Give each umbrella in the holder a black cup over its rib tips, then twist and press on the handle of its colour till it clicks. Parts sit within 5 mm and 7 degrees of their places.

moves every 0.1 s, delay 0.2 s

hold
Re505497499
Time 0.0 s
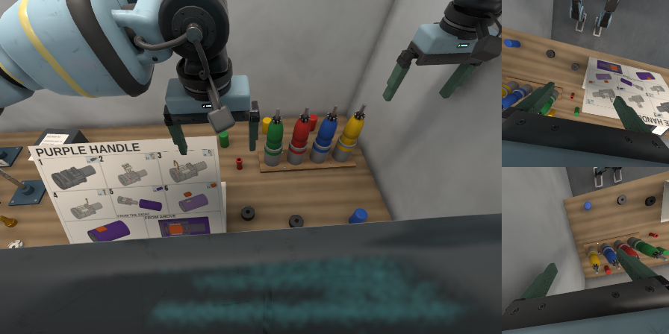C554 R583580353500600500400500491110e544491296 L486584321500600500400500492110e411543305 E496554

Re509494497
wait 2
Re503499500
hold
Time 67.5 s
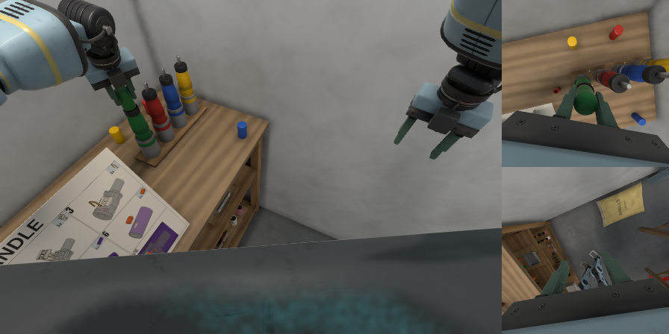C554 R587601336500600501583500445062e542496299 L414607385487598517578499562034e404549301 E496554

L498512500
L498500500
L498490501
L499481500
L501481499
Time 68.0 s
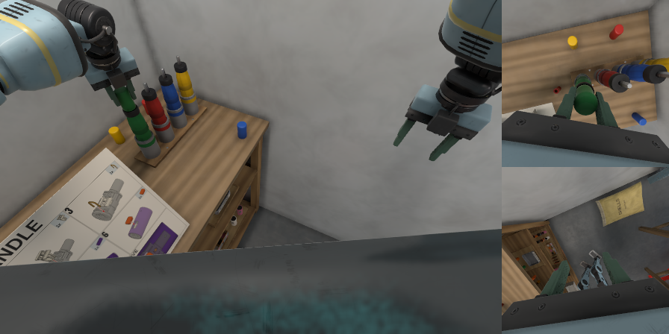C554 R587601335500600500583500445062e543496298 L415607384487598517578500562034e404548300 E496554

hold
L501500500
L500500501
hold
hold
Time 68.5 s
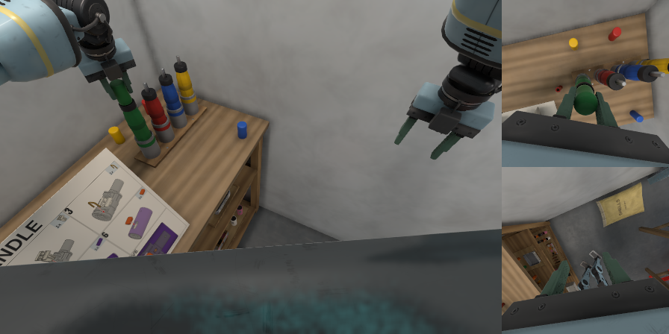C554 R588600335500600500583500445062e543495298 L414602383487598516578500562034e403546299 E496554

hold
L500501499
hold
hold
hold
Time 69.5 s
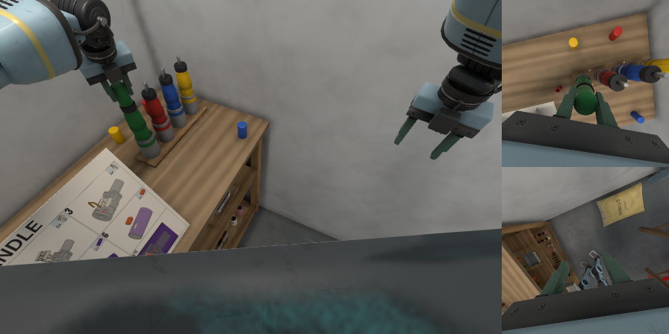C554 R588600335500600500583500445062e543496298 L414604383487598516578500562034e403546299 E496554

L500509499500500500528
L501506499
hold
L500501500
L499499500
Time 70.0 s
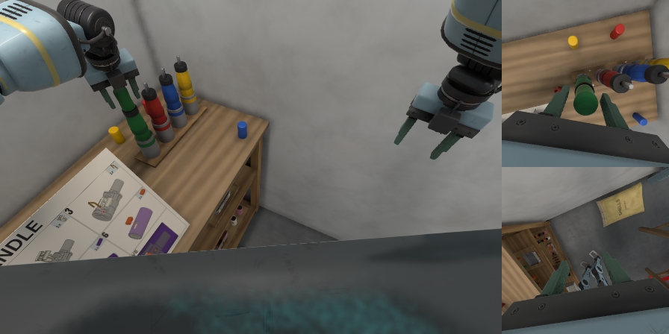C554 R588600336500600500583500445062e543496298 L415608383487598516578500562062e403548299 E496554

L500492500
L501483499
L505471493e493481497
L510463486499499500528e487476492
L515464476
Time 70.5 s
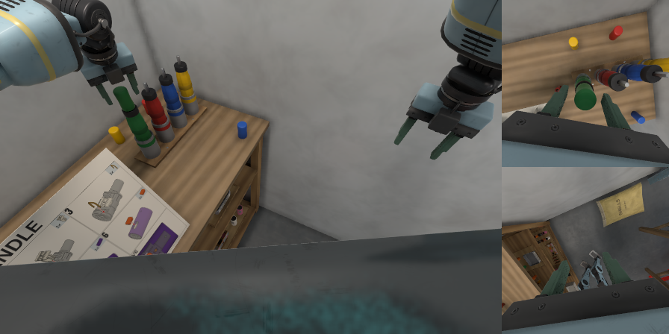C554 R588601335500600500583500445062e543496298 L415603383487598516578500562062e403547299 E496554

L519475470499500500500
L516481474
L512488482
L506495491
hold
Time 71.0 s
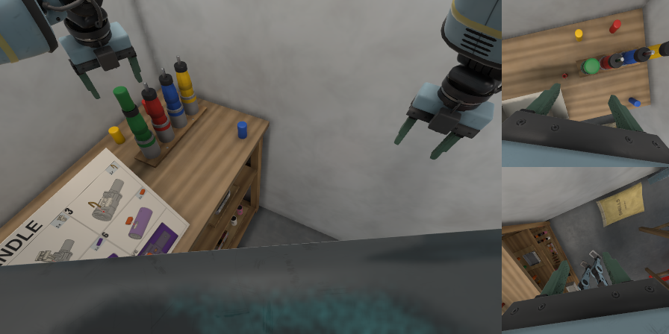C554 R588600335500600500583500445062e543496298 L423588370487598516578500563090e394537294 E496554

hold
hold
hold
hold
Re507496499
Re514491497
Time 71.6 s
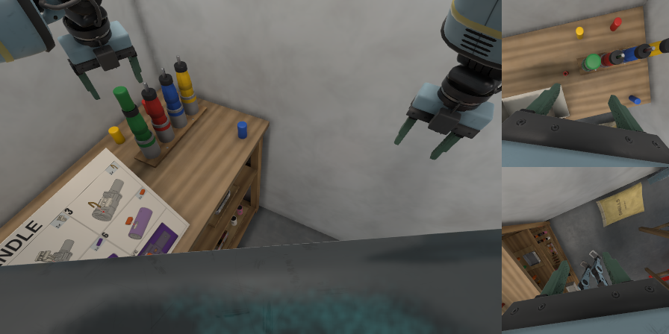C554 R588600335500600500583500445062e543496298 L424587369487598516578500563090e393536293 E496554

hold
hold
hold
hold
hold
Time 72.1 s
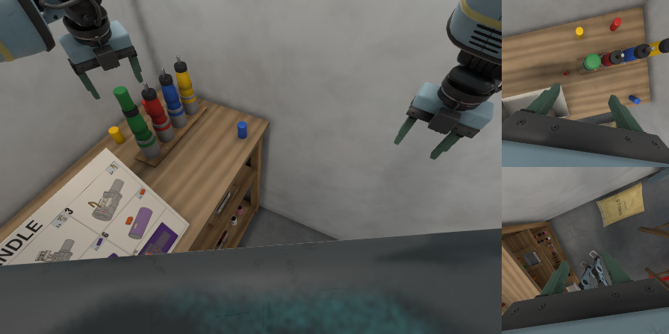C554 R588601336500600500583500445062e546493297 L424587369487598516578500563090e393536293 E496554

hold
hold
B500499504
L500500500 B500498509
B501497515
B501495521
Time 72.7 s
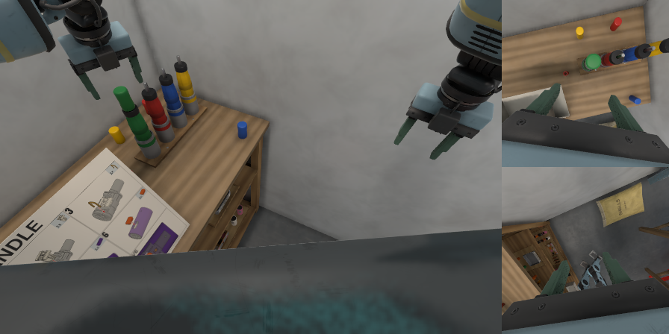C554 R588601336500600500583500445062e546493297 L424587369487598516578500563090e393536293 E496554

B501494527
B501493533
B501492539
B502490544
B502489549
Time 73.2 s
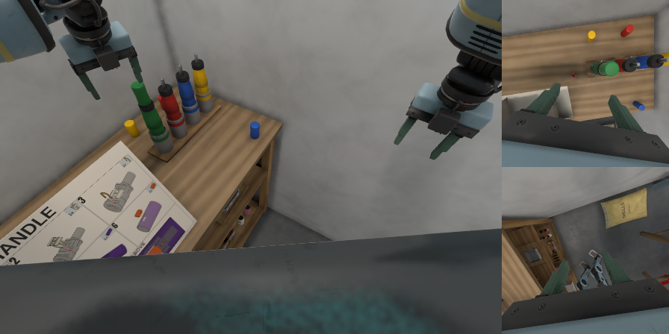C554 R588601336500600500583500445062e546493297 L424587369487598516578500563090e393536293 E496554

B502488554
B503488558
B503487563
B503486568
B503485571
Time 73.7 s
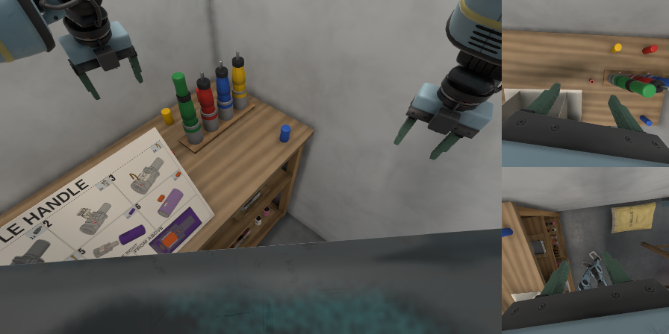C554 R587601336500600500583500445062e546493297 L424587369487598516578500563090e393536293 E496554

B503484574
B503483577
B504483579
B504482582
B504482584
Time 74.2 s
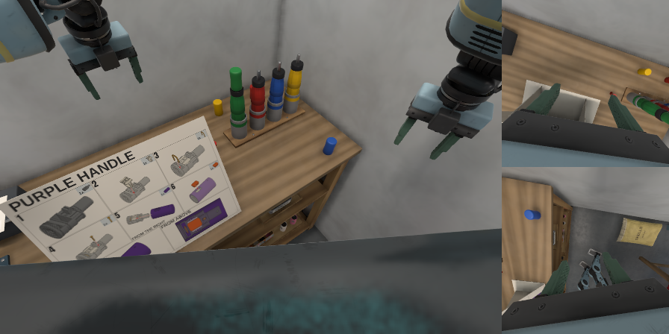C554 R588601336500600500583500445062e546493297 L424587369487598516578500563090e393536293 E496554

B504482585
B504482586
B504481586
B504481586
B504482586
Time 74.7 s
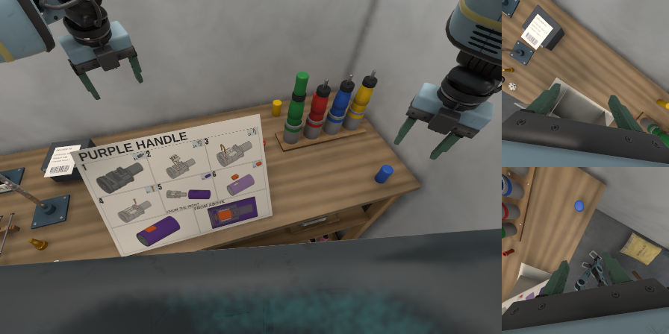C554 R588601336500600500583500445062e546493297 L424587369487598516578500563090e393536293 E496554

B504482585
B504482583
B504482582
B504483580
B504484577
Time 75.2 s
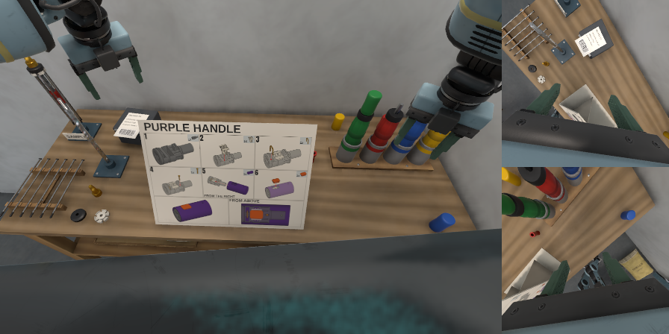C554 R588601336500600500583500445062e546493297 L424587369487598516578500563090e393536293 E496554

B504484574
B503485571
B503485567
B503486563
B502487559
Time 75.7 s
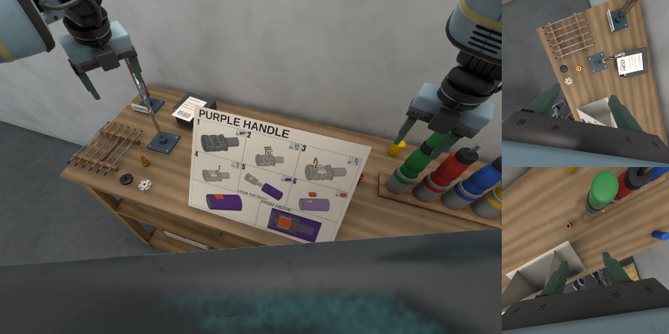C554 R588601335500600500583500445062e546493297 L424587369487598516578500563090e393536293 E496554

B502489555
B502490550
B502490544
B501491539
B501493534
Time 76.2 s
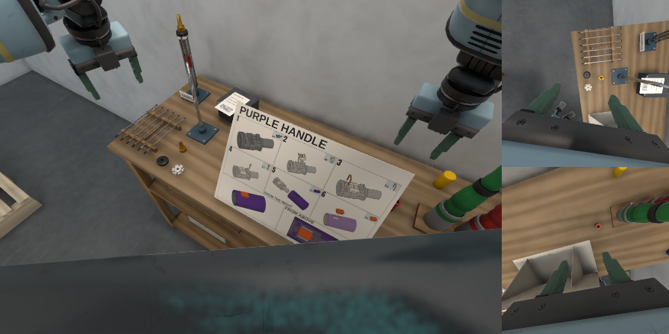C554 R588601336500600500583500445062e546493297 L424587369487598516578500563090e393536293 E496554

B501494528
B501495522
B501497516
B501498510
hold
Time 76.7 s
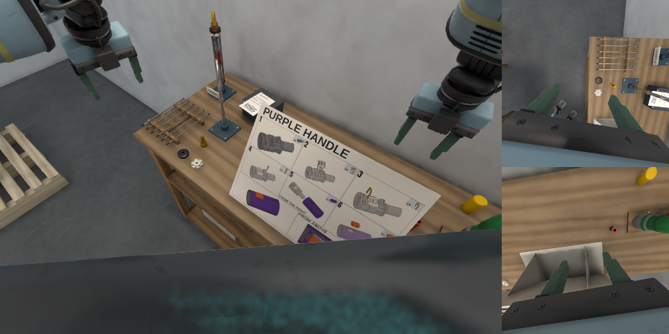C554 R588601336500600500583500445062e546493297 L424587369487598516578500563090e393536293 E496554

hold
hold
hold
hold
R509498497500502500500e500501501
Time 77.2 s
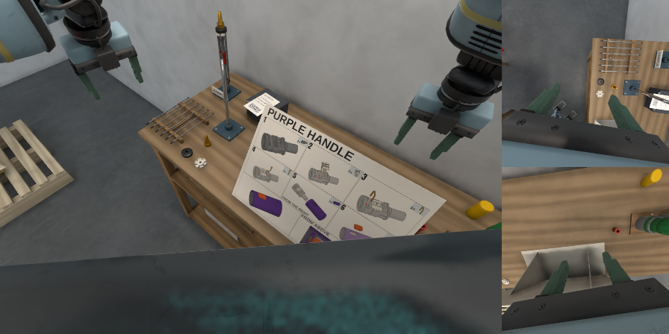C554 R588601336500600500583500445062e546493297 L424587369487598516578500563090e393536293 E496554

R520496493501504499500e501504503
R534494488501506499500e503507506
R545492485502508499500e505512510
R551493483502510499500e511516514
R553494483502510498500e523508510
